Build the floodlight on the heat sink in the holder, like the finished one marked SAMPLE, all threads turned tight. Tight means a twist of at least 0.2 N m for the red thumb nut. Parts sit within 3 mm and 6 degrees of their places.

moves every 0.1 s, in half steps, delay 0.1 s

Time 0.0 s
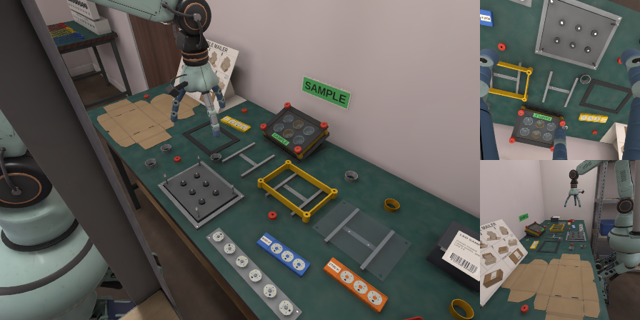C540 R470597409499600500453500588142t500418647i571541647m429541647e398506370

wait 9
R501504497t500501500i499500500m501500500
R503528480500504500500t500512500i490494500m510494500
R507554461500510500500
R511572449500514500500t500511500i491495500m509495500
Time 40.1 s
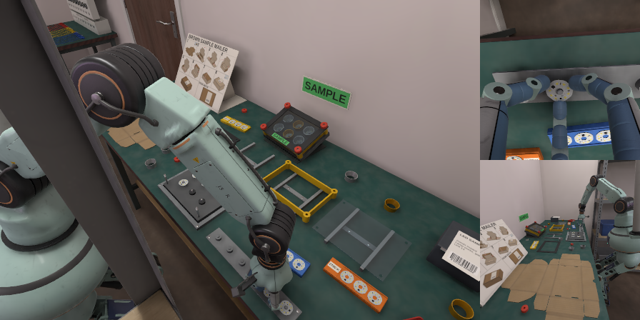C540 R510669327500600500487500599027t500478646i518510646m481511646e453544347

R494452507
R478444532500496500500
R458452558501492502500
R445466576501490502500
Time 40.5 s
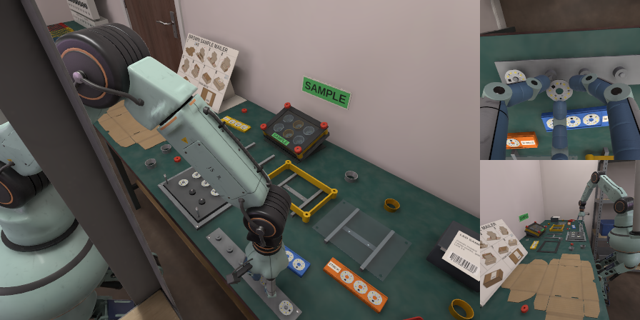C540 R506660331500600500485500599027t500478646i518510646m481511646e449537349

R439482587500490500500
R436488590500490500500
R436488590501488502500
R434488591503488501500
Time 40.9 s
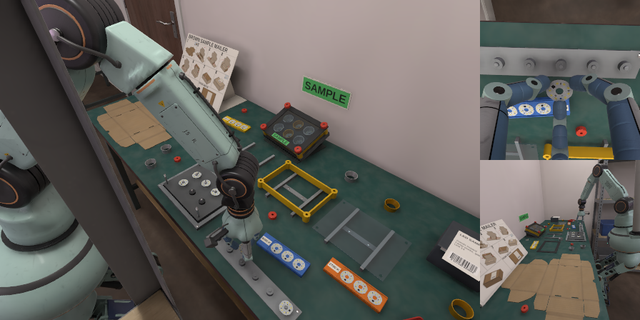C540 R492655350501600499477501597027t500478646i518510646m481511646e439527359

R435490588503490501500
R434490591501488502500
R434488591501488502500
R436488590503490501500
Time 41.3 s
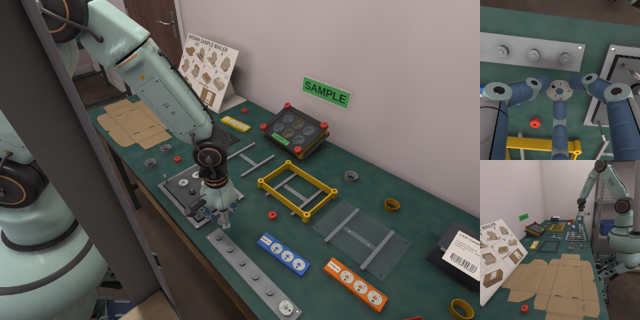C540 R478653370501600499468501595027t500478646i518510646m481511646e429520368

R436490590503490501500
R436490590501488502500
R436488590501488502500
R436488590503488501500
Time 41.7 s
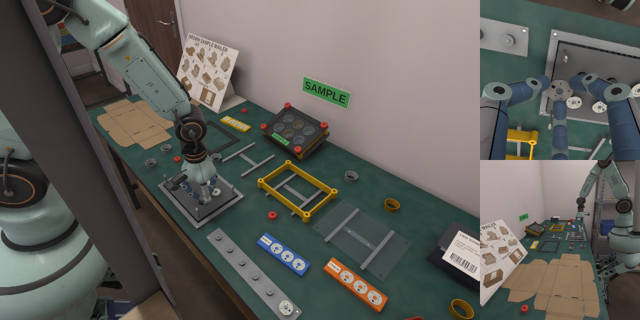C540 R462650392501600499459501591027t500478646i518510646m481511646e417514376

R438494585503488501500
R454516566501492502500
R474536540501496502500
R489528517
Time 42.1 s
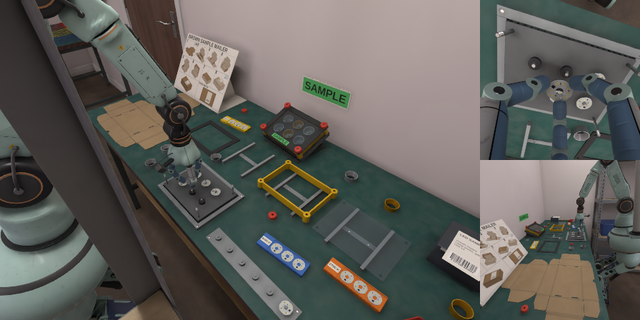C540 R452652405500600499454501589027t500478646i518510646m481511646e414514381

R498510505
hold
hold
R501526502
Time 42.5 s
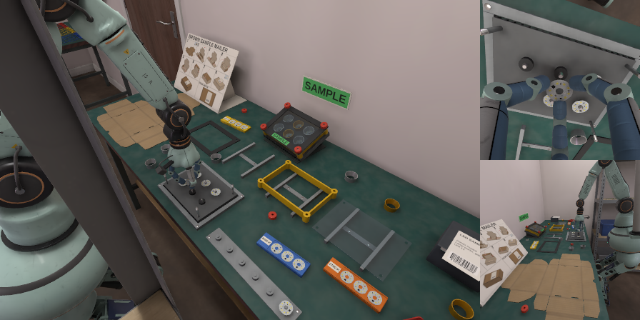C540 R451654406500600500454500589027t500478646i518510646m481511646e417515383

R500548504i495496498
R500546504
R501534502
R500526500
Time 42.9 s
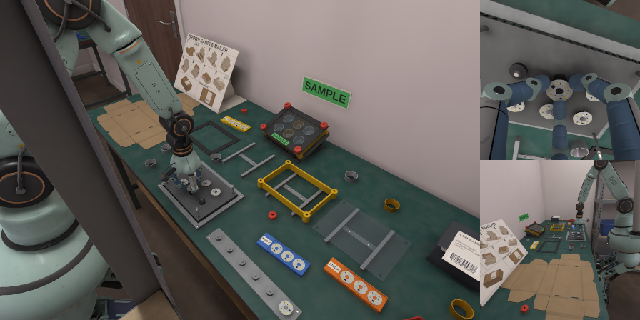C540 R451662407500600500454500589027t500478646i518510646m481511646e422520387

R500518500
R500510500
Rt500503499i496498499m504498499
Rt500501500i499499500m501499500
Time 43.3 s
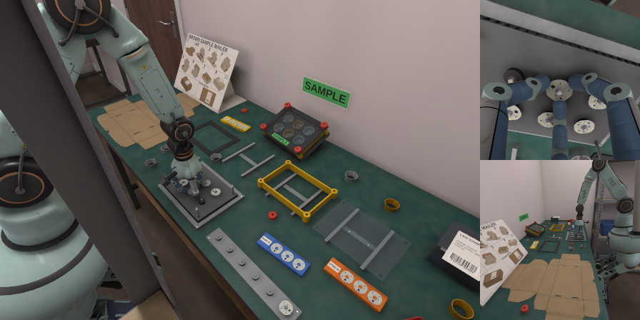C540 R451666407500600500454500589027t500478646i518510646m481511646e425522389

Rt500499500i501501500m499501500
Rt500497500i503502500m497502500
Rt500495500i504502500m496502500
Rt500496500i504502500
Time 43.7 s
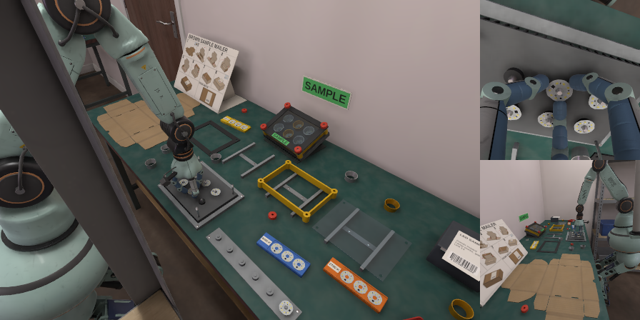C540 R451666407500600500454500589030t500476646i519510646m479512646e425522389

hold
Rt500498500i503502501m498501500
Rm498501500
hold
Ri502501501
Ri503501501
Rt500501500
R500498500i503502501
R500476500
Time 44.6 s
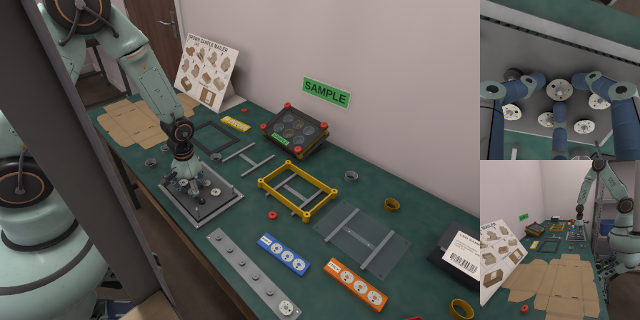C540 R451666407500600500454500589038t500472646i522512646m476514646e425522389

R501452497i502502500m501500500
R511432483i500501500
R523426466i498500499
R543448443500504500500i499500500
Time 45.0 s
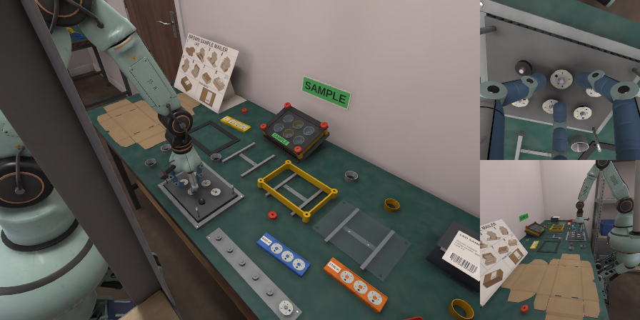C540 R453654404500600500454500589039t500473646i525514647m476514646e416515381

R557480425500506500500
R563502417498506501500
R564508414498506501500
R562510415498506501500
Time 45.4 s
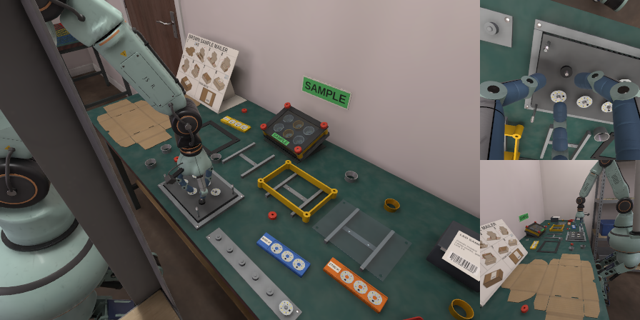C540 R463650391500600501457499590038t500473646i524514647m477514646e418514376

R562510415497506499500m500500501
R562510415497506499500
R563510417499506498500
R563510417499506498500
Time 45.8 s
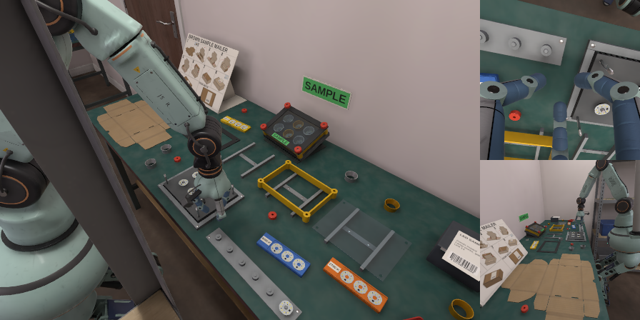C540 R477652372499600500461499592039t500473646i524514647m476514647e427518370

R562510415497506499500
R561508417497506499500
R560508416497506499500
R562510415499506498500
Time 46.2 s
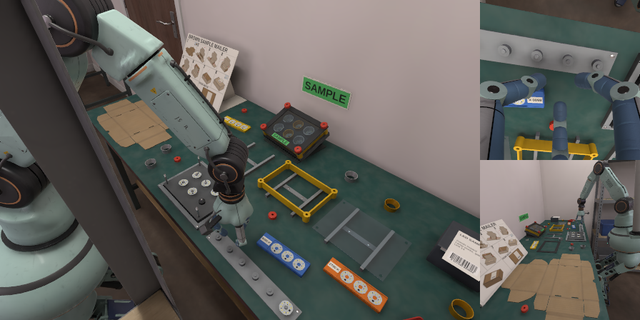C540 R491653354500600501465499594038t500473646i524514647m477514647e436524362

R562510415499506498500
R563510417
R561508417497504499500
R561508417498506501500
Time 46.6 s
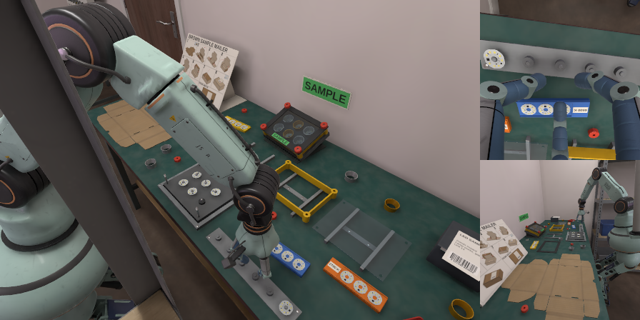C540 R504656335500600501469499595038t500473646i524514647m477514647e445533353

R558510421500506500500
R545520438499504498500
R530524459499504498500
R515516482
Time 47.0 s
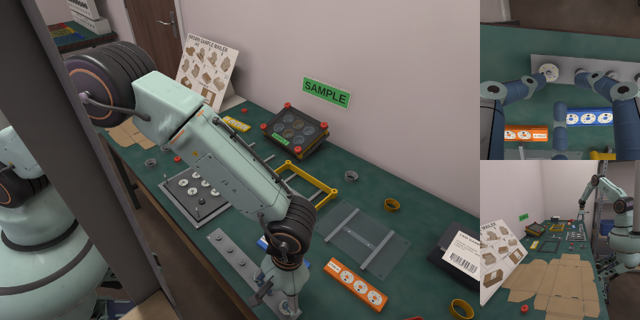C540 R516658319499600501472499596038t500473646i524514647m477514647e452543344

R504506494
hold
hold
R501522502
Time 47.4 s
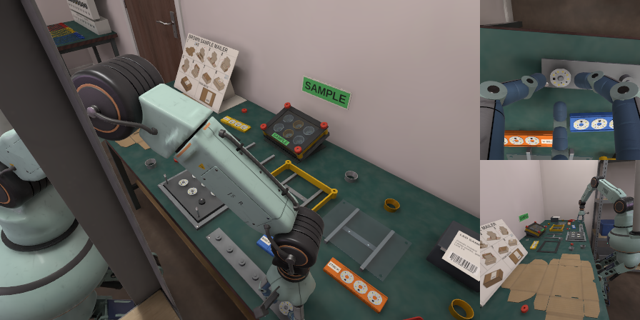C540 R518660316500600500473499596038t500473646i524514647m477514647e454546342

R501544502
R501544502
R500532500
R500514500
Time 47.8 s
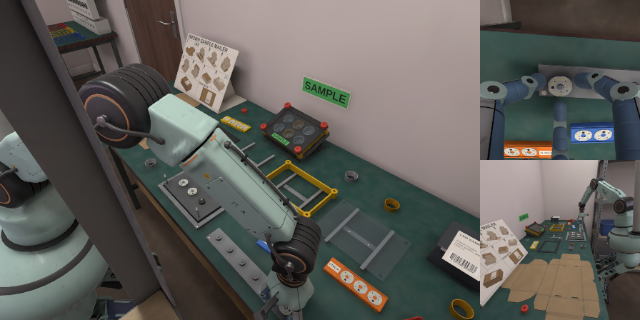C540 R518667317499600500473499596038t500473646i524514647m477514647e456550341

hold
R500500500
Rt500504501i496497500m505497500
hold
Rt500504500i496497500m505497499
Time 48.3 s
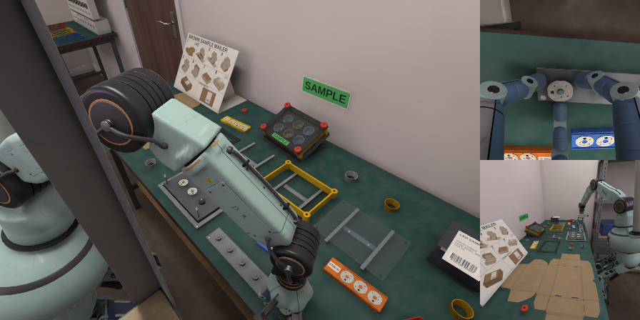C540 R518669317500600500473500596037t500474646i523514647m477513647e457551341

Rt500506500i495497500m506497500
Rt500506500i495498500m501499500
Rt500501499i498499499m502499499
Rt500503498i494497497m507496497
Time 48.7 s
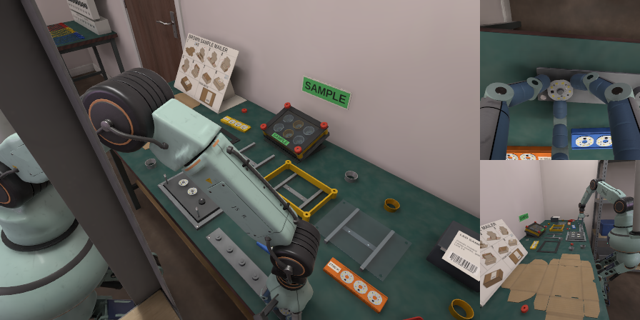C540 R518669317500600500473500596029t500478648i520511647m480511648e457551341

Ri495497497m507496496
Rm506496497
hold
R500500500i496498499m505497498
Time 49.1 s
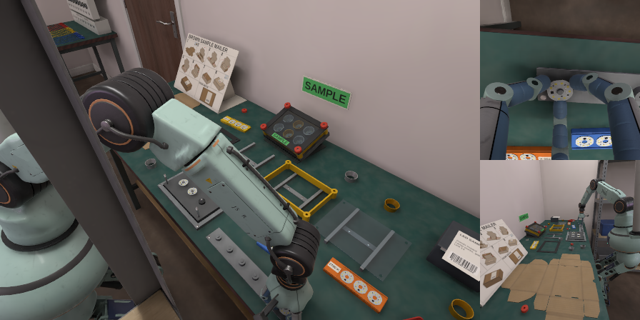C540 R518669317500600500473500596028t500478647i519511647m481511647e457551341

hold
hold
R499476503
R493454509
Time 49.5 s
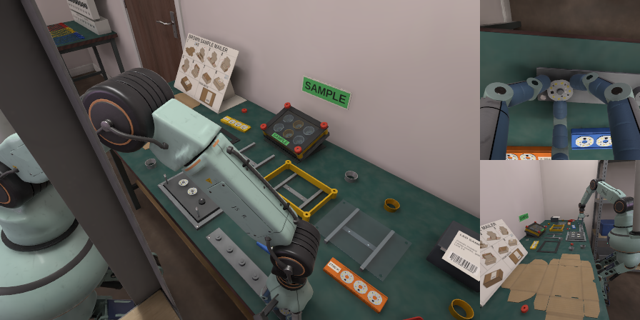C540 R518669317500600500473500596028t500478647i519511647m481511647e457551341

R473454536500496500500
R454466564500494500500
R441476582500494500500
R437482588500494500500
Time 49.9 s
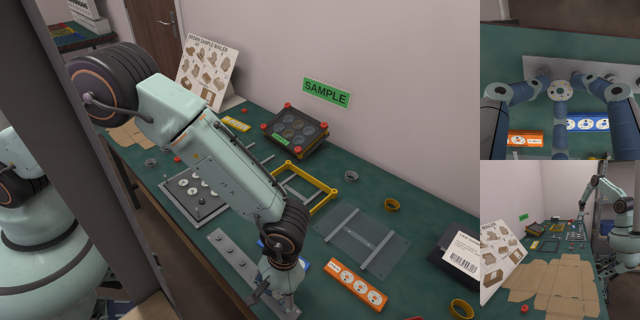C540 R513661324500600500471500596028t500478647i519511647m481511647e451541346

R437484588501494502500i495498498
R437484588501494502500i494498498m506496498
R437486588501492502500t500504498i494498497
R437486588501492502500
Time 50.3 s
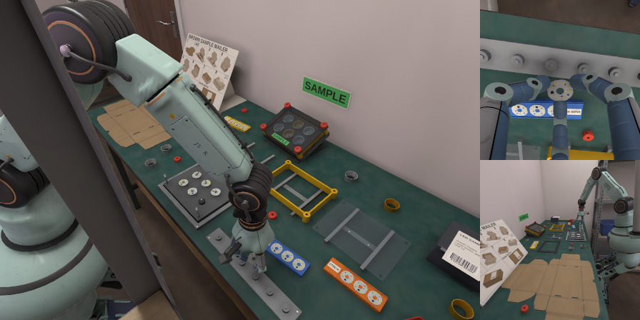C540 R499657344501600500467501594028t500478647i519511647m481511647e442530357

R437486588501494502500i494497497
R438486585501494502500i495496498
R437484588503494501500
R435484588503494501500
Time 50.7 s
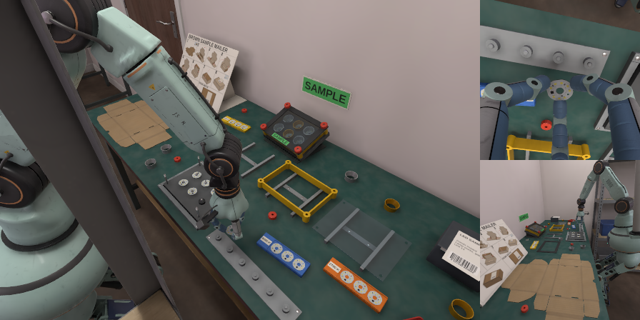C540 R485654363500600499462501592027t500478646i518511646m482511647e432522366

R437486588501492502500
R437486588501492502500
R437486590503492501500
R442492584503494501500
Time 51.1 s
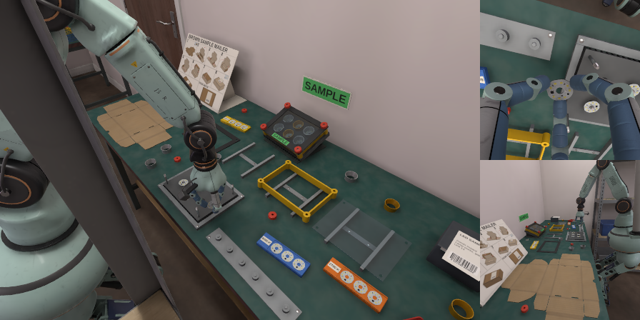C540 R470650382500600499457501590027t500478646i519511646m482511647e422516373

R457514561501496502500
R475534537
R489528517t500504499i496497498m504497498
Rt500503499
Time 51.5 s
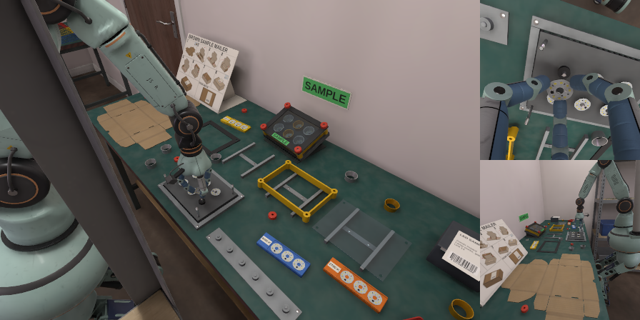C540 R461653395500600499454501589027t500478646i519511646m482511647e420516379

R500500500502500499500i497497498
Rt500504499
hold
R500504500
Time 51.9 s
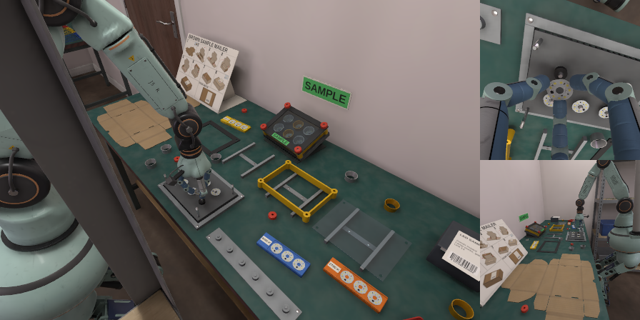C540 R460654396500600500454500589027t500478647i519510646m482510647e420516379

R501524504
R502546506
R501546504
R501536502
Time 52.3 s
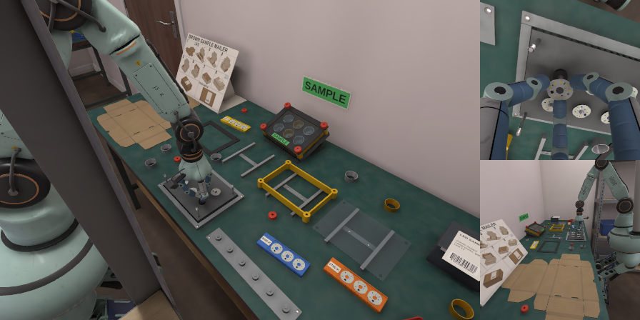C540 R461659397500600500454500589027t500478647i520510646m482510647e425519381

R498524501
R498518501
R499510498
Rt500503499i497498499m502498499
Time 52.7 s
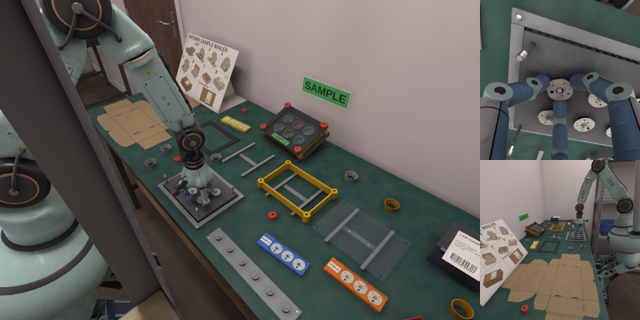C540 R460665397500600500454500589027t500478647i520510646m482510647e429523383

R500502500t500501500i499499500m501499500
Rt500498500i501500500m499500500
Rt500496500i503502500m497502500
Rt500494500i504503500m495503500
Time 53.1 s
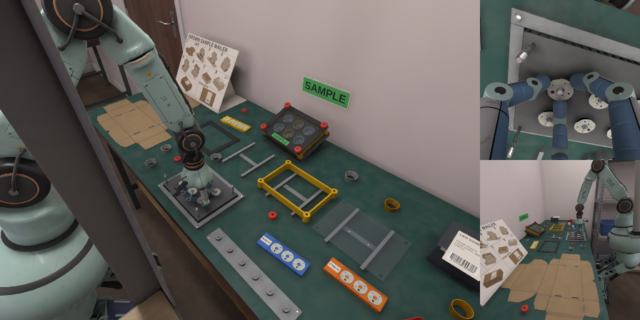C540 R461666397500600500454500589028t500478647i520511646m482511647e429523383

Rt500494500i505504500m493504500
R500502500t500494500i505504500m493504500
Ri505504500
Ri504503501
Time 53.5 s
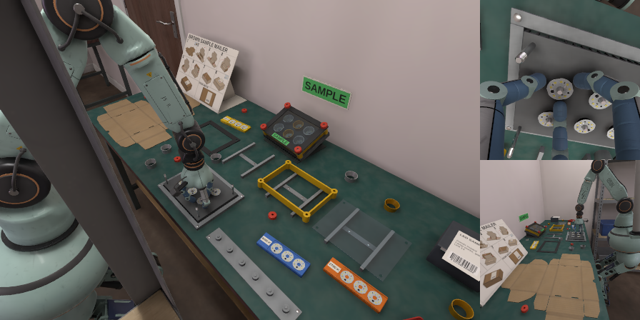C540 R461666397500600500454500589039t500472646i524513646m477514646e429523383

Rt500498500m497501500
Rt500503499i497498499m504498499
Rt500505499i495497499m506497499
hold
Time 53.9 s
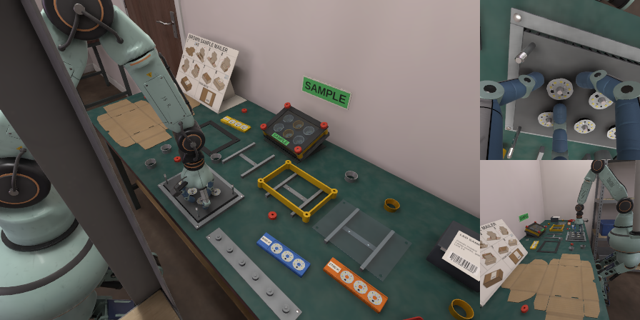C540 R460666397500600500454500589039t500472646i524514645m476514646e429523383

R502496499t500504499i494497499m506497498
R504476499t500508497i490494496m510494496
R513456495t500493502i507504502m492504502
R544456481499500498500t500491502
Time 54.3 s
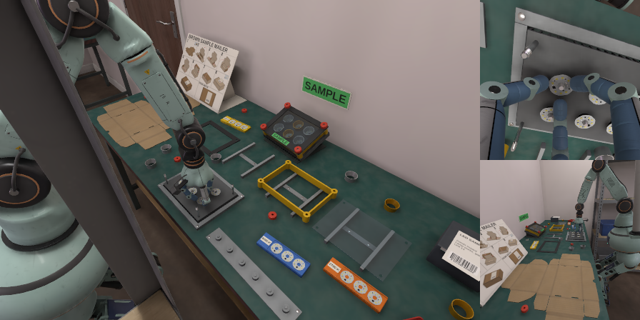C540 R461662397500600500454500589024t500478644i517510643m484510643e428522383

R578468469499502496500
R597480462500504496500
R600486458500504494500
R598486459498502494500
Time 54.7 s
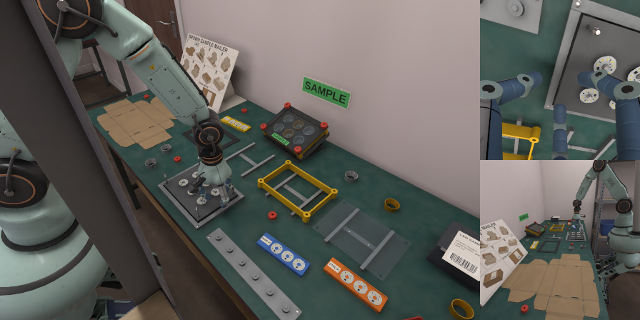C540 R481656389503600500456501590048t500468646i528516647m472516647e430522377

R598486459498502494500
R598486459498504494500
R598486459500504494500
R599486461499502492500
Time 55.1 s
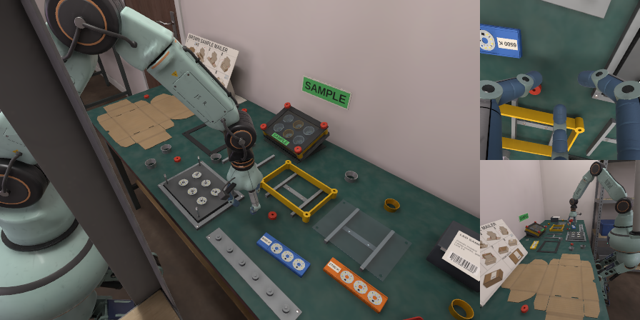C540 R503652380507600500458503591048t500468646i528516647m472516647e439528373

R600488460499502492500
R600488458498504494500
R598486459498504494500
R597486462500504494500
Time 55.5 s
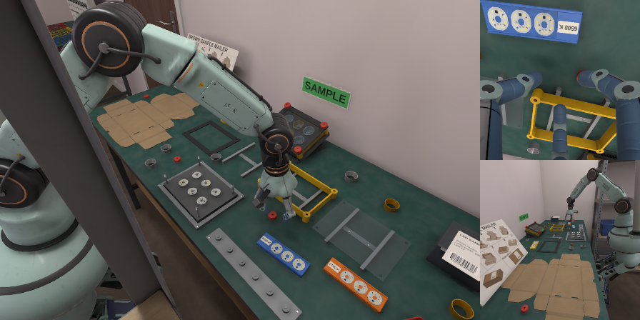C540 R522650372510600498460505591048t500468646i528516647m472516647e446534370

R599486461499504492500
R600488458499502492500
R598488459500502494500
R599486461500504494500
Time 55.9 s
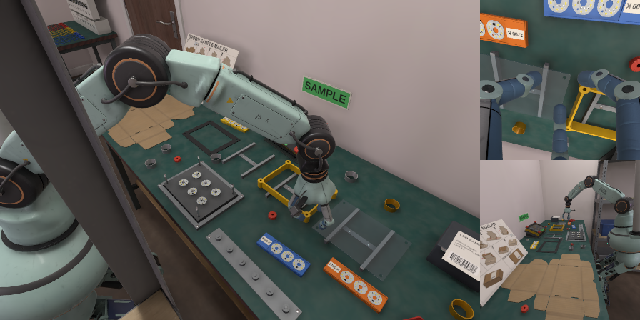C540 R544647363514599498462507592048t500468646i528516647m472516647e455546365

R597486462499504492500
R584488467
R563492474500502494500
R536496487
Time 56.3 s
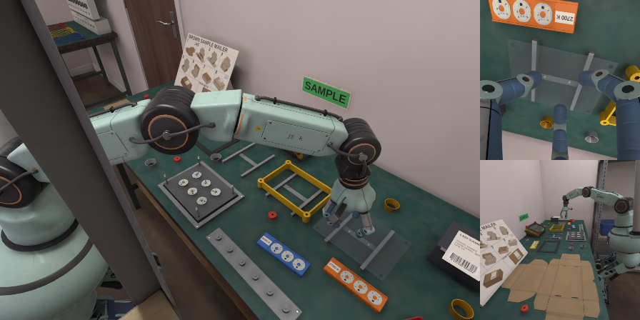C540 R563644355517599497464509593048t500468646i528516647m472516647e466568360

hold
hold
hold
hold
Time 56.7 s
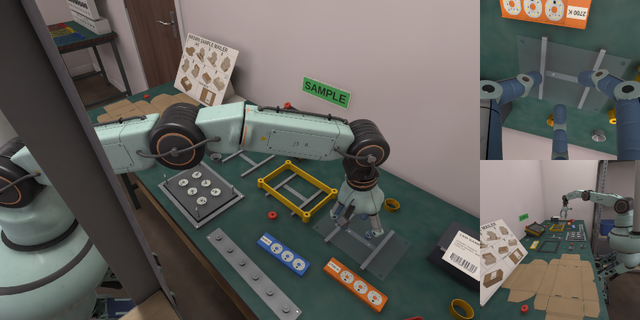C540 R566644354519598497465509593048t500468646i528516647m472516647e468576358

hold
B504496504
B511490511
B518483518
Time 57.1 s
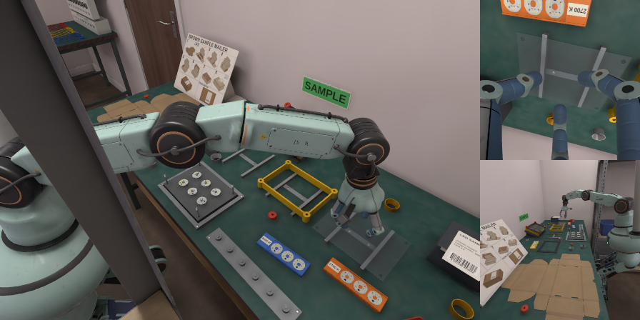C540 R568643356519598498464509593048t500468646i528516647m472516647e470576359

B525477524
B530472529
B533470533
B535469535
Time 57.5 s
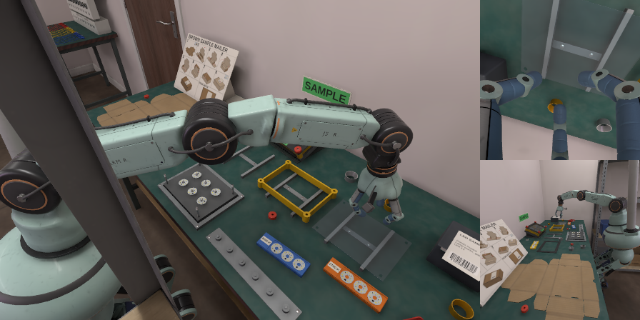C540 R583644366519598499457509590048t500468646i528516647m472516647e482576361

B535468535
B533470533
B530473530
B525477525
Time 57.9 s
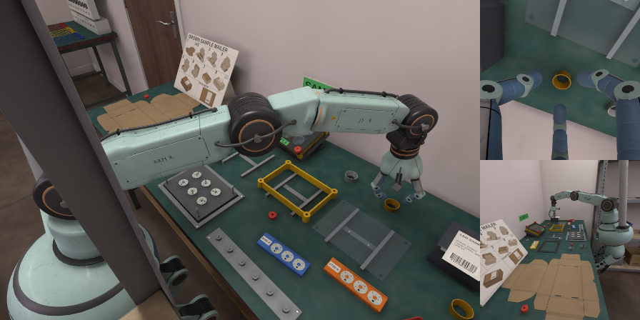C540 R601644382519598501448509585048t500468646i528516647m472516647e502576366

B519483518
B511490511
hold
hold
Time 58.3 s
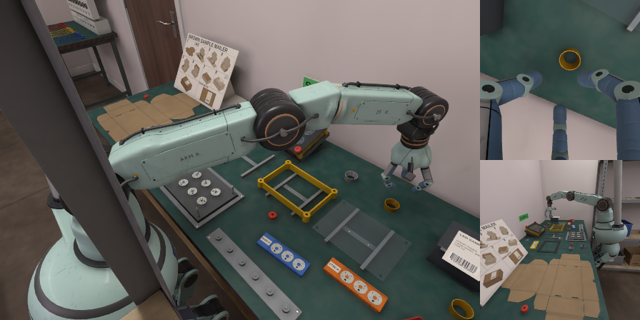C540 R610644390519598502444509582048t500468646i528516647m472516647e513576371

hold
hold
hold
hold
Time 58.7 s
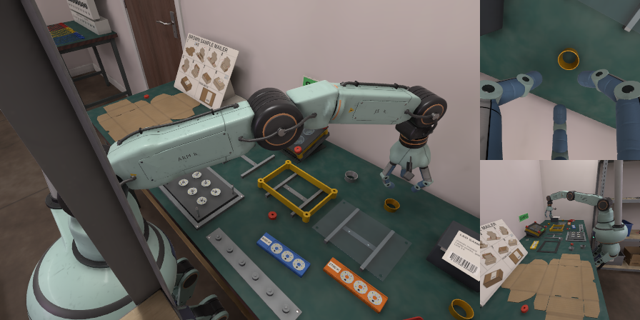C540 R609644390519598502444509582048t500468646i528516647m472516647e512576371

hold
R501532504
R503564507
R503572507
R501560504
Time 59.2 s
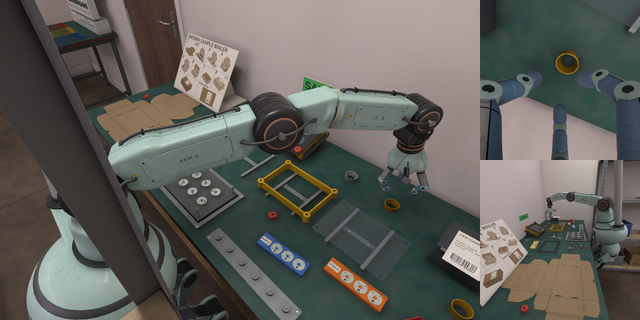C540 R609651391519598502444509582048t500468646i528516647m472516647e513580371

R501534502
hold
R500500500
hold
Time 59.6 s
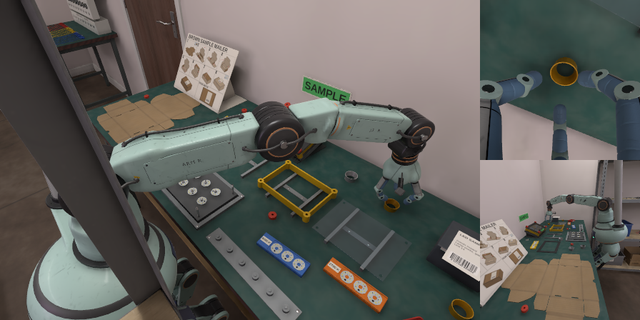C540 R610659391519598502444509582048t500468646i528516647m472516647e514584371

R500504500
R499520498
R501536497
R502538499
